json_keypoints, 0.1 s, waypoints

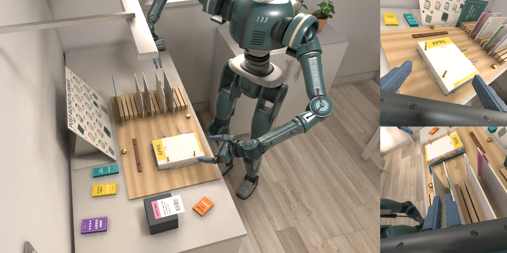R 339 -348 216, 37 70 -60, 81 -56 -15, 9. L 548 146 149, 24 -85 -46, -95 -30 7, 110. Base. Camera 1266 677 1199, -53 -46 -72, -67 74 2
{"right": {"points": [294.1, -432.3, 288.9, 326.9, -339.5, 218.7, 350.8, -356.0, 214.3]}, "left": {"points": [519.0, 248.6, 204.5, 485.9, 126.4, 153.6, 609.3, 165.9, 144.4]}, "base": [0.0, 0.0, 0.000]}

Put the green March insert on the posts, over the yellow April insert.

{"right": {"points": [262.5, -483.6, 251.9, 296.0, -394.8, 177.0, 320.8, -411.0, 174.8]}, "left": {"points": [519.9, 248.0, 204.3, 486.9, 126.0, 153.0, 610.5, 165.4, 144.3]}, "base": [-0.4, 0.6, 0.000]}
